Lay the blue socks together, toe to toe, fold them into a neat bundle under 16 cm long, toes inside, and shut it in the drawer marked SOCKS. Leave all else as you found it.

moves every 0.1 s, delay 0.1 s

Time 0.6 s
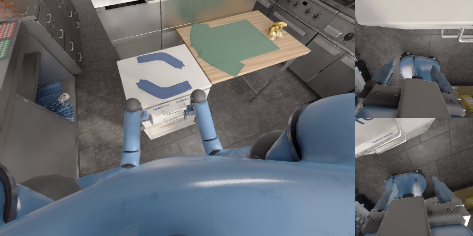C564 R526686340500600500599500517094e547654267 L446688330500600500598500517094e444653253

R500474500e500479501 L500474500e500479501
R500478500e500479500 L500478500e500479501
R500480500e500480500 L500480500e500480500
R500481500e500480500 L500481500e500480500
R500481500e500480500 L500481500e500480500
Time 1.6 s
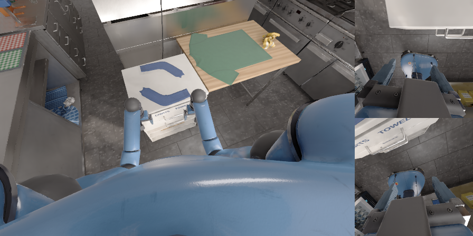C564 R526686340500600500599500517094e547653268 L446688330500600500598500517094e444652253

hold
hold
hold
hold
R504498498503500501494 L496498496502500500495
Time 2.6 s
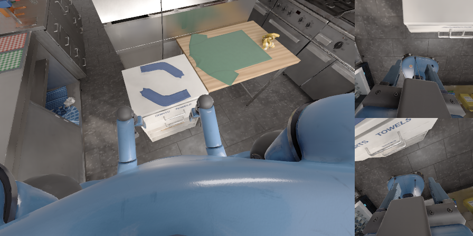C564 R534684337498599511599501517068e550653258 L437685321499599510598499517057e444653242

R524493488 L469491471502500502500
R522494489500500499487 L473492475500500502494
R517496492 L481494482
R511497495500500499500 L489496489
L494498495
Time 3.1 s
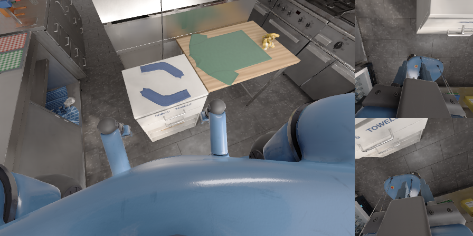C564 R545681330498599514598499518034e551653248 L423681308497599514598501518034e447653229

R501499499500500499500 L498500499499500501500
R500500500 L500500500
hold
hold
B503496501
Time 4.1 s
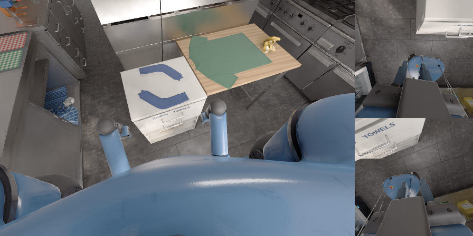C564 R546681330499599514598498518034e551653249 L423681308496599513598501518034e447653230

B532453515
B535450517
B536448518
B538446518
B538445517
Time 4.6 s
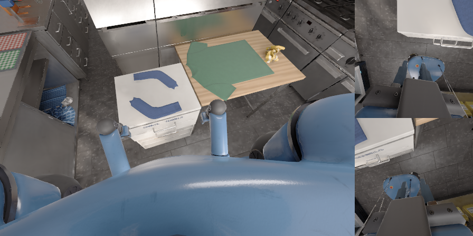C564 R545681330499599514598498518034e551653248 L423681308496599513598502518034e447653230

B538446517
B536448517
B534452516
B530456515
B526462513
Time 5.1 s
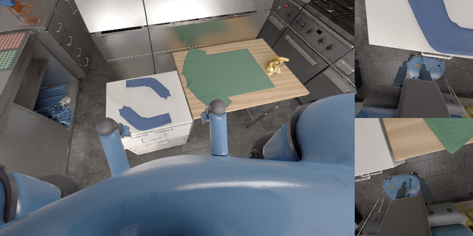C564 R545681330499599514598499518034e550653248 L422681307496599513598502518034e446653229

B522468511
B517475508
B511482505
B506491503
L499500498501500500500
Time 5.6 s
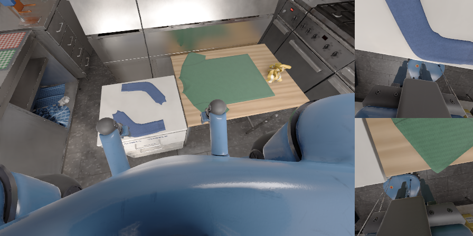C564 R545681330499599514598499518034e550653247 L422681307496599513598502518034e446653228

L498500498
hold
hold
hold
hold
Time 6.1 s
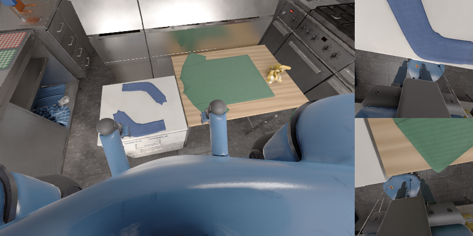C564 R546681330499599514598498518034e551653249 L423681308496599514598502518034e448653229

hold
hold
hold
hold
L503500505500497499500
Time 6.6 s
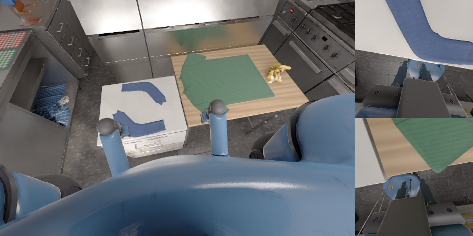C564 R546681330499599514598498518034e551653248 L423681308496599514598502518034e447653229

L507500511500492498500
L512501520501485497500
L517502529501478496500
L523502539501470494500
L528503547501463493500
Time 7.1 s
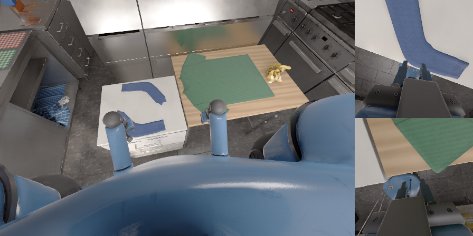C564 R545681330499599514598498518034e551653248 L431682321498599514586495550034e444653240

L531503552499459493500
L532503555497458493500
L533503556494457495500
L533503556493457496500
L533503556494457497500
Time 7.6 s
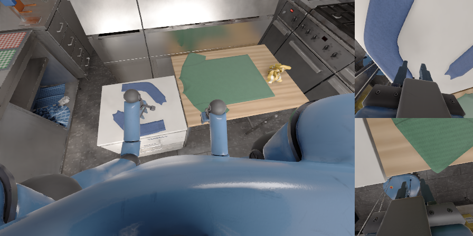C564 R545681330499599514598498518034e551653248 L447684347499600506531495595034e444650264

L532503555496457498500
L531502553498457499500
L529502550500460500500
L525502543501466500500
L520502534501473500500
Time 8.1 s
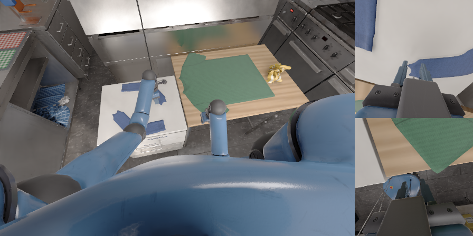C564 R545681330499599514598498518034e551653248 L464686376499600499455500590034e452633295

L513501523501482499500
L507500514501489499500
L503500506
hold
hold
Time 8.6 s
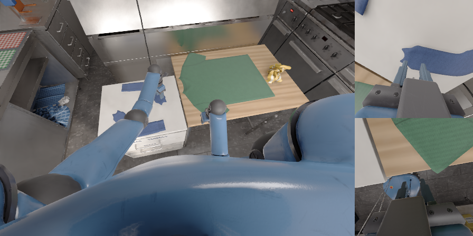C564 R545681330499599514598498518034e551653248 L469686385500600500435500576034e456622306

hold
L499506501
L499513501
L499521501500499501500
L499525501
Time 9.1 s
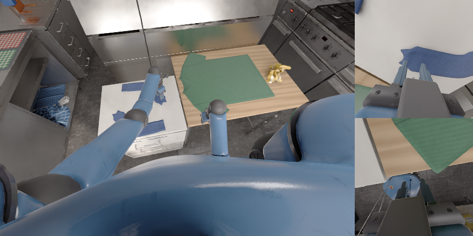C564 R545681330499599514598498518034e551653248 L469690385500600500435500576034e456621307

L499520501
L499513501
L500506500
hold
hold
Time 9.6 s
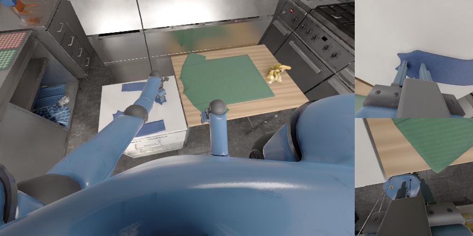C564 R545681330499599514598498518034e551653249 L469697386499600500434499575034e456618310

hold
L500504499499500499490
L500504499499500499490
L500504499500500500490
L500504499500500500500
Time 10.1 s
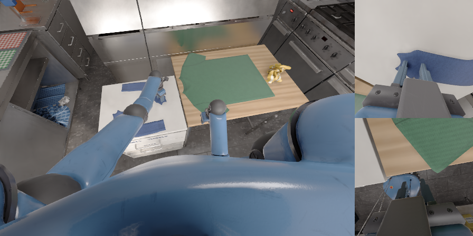C564 R545681330499599514598498518034e551653249 L469697386500600500434500575032e456617311

L500504499499500499490
L500504499499500499490
L500504498499500500492
L500504498499500500493
L500504498500500500495
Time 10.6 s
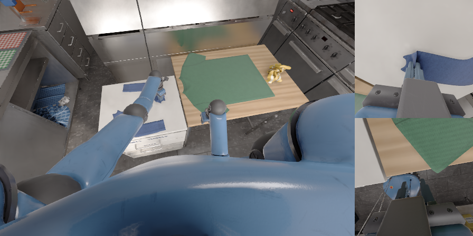C564 R545681330499599514598498518034e551653249 L469697386500600500434500575005e456617311

hold
L502499496499501500500
L504492493
L508478490500502500500
L512466486500503500500
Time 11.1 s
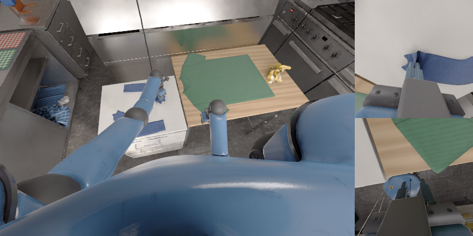C564 R545681330499599514598498518034e551653248 L470695384500600500435501576003e456620308

L514460483500503500500
L515457482500504500500
L514457479504507499500
R499500500 L512459476509510498500
R495500502500499500500 L509465471513515498500
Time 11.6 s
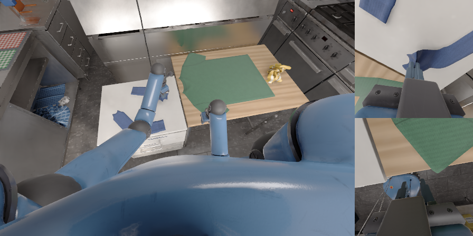C564 R545681330499599514598499518034e551653248 L478670373502600508444495583003e458633293

R490500504500497500500 L505469466516519498500
R479500508500495500500 L501474460519524500500
R467501512500493500500 L497478457520528502500
R456502517500490501500 L489481456517530506500
R448502521500487501500 L482484457514531510500
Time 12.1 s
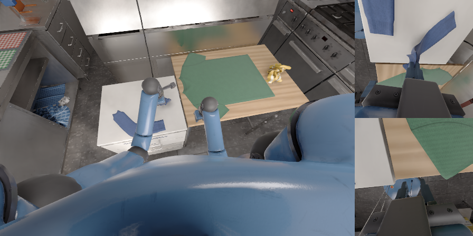C564 R531682336497599513596499529034e550653257 L477656352511592537487464592003e452648267

R444502523500486501500 L474489462511529512500
R442502523500487501500 L467492466509527514500
R442502523497487499500 L462494468508525516500
R442502524494486497500 L459496471507524518500
R442501524493486496500 L456497476505523520500
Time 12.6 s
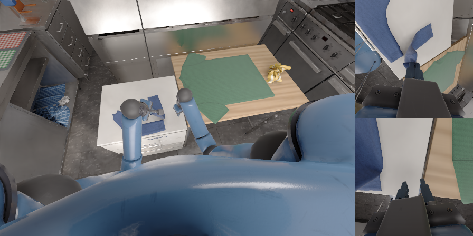C564 R500683349497600508585499553034e538650278 L459652333509587548542453578003e445653245

R442501523493486496500 L454497481503523521500
R443502523495486497500 L452499487501522521500
R443502524498486499500 L451500491500520521500
R444501524500487501500 L454500494499518519500
R444501523500487501500 L459499495498516517500
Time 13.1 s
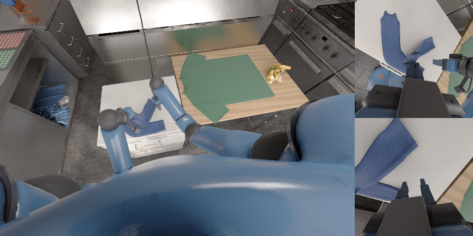C564 R469684362501600499568500573034e517635300 L434651326496587549582475551003e444653238

R450502521501488501500 L470499497498511513500
R458501518501490501500 L481500498499507509500
R471501513500493501500 L491500499499504505500
R482500508500496501500 L497500499
R492500504501498501500
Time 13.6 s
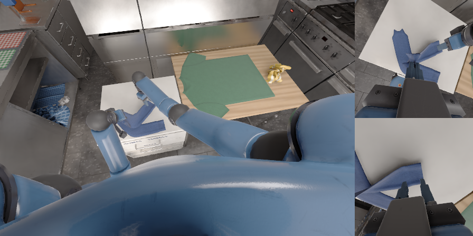C564 R449685370501600499556500583034e503618310 L424651325489587548591489540003e445653238

hold
hold
hold
hold
hold
R500501500
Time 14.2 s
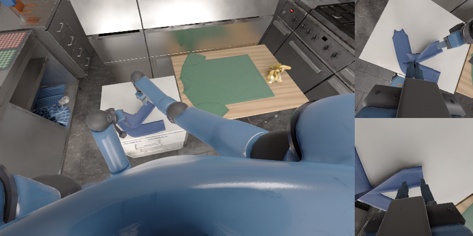C564 R448685371500600500555500583034e501616312 L424651325489587548591489540003e444653238

R501506499
R502513498 L500499500499500500500
R503522498500499500500 L500499500498500500500
R503527498 L500500500498500500500
R502522498
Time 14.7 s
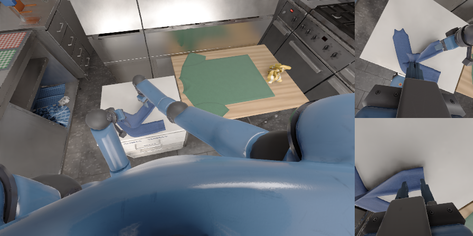C564 R449694370500600500554500584034e501615312 L424651325489588546591489541003e444653240

R501514499500500500466
R500506500
R500502500
hold
hold
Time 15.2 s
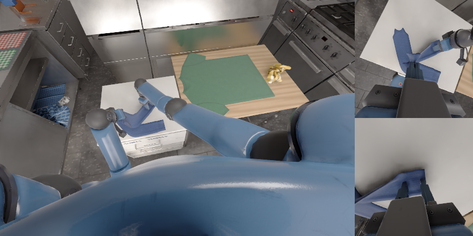C564 R449697370500600500554500584020e499612314 L424651325489588546591489541003e444653240

L500500501
hold
hold
hold
hold
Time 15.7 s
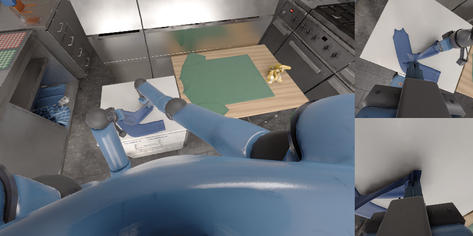C564 R449697370500600500554500584004e499612314 L424651325489588546591489541003e444653240

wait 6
R501502498
R501498496499502500500 L498501501499502501500
R503493492499503500500 L496502502499504502500
R505484487500505500500 L493504503499507505500
R506476482500508500500 L490506504499511507500
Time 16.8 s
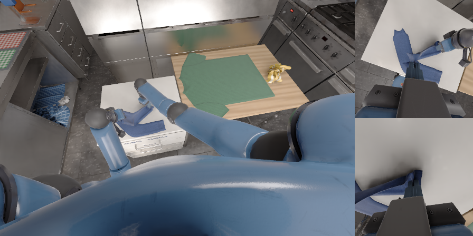C564 R450695367500600499557501582004e501617311 L423652326489588546593492537003e444653240

R508468477500511500500 L488507505497513508500
R509464473500512500500 L485509506494515509500
R511465470500513500500 L483511508492518510500
R511468468500515501500 L481512509492520510500
R512475465504517506500 L480512509491521509500
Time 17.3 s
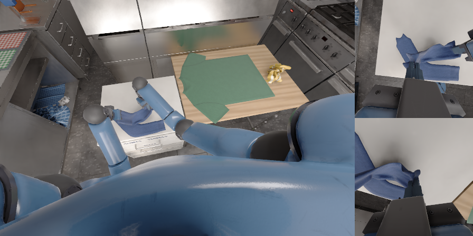C564 R454678354498600501573500568004e510632299 L415657330488591541599510508003e442653245

R513482462508517511500 L479512509490523509500
R515487458507518511500 L478513510489525509500
R515492456502520509500 L476515511490527510500
R514496458499519507500 L476515511492527509500
R512498463499517507500 L478513510493525507500
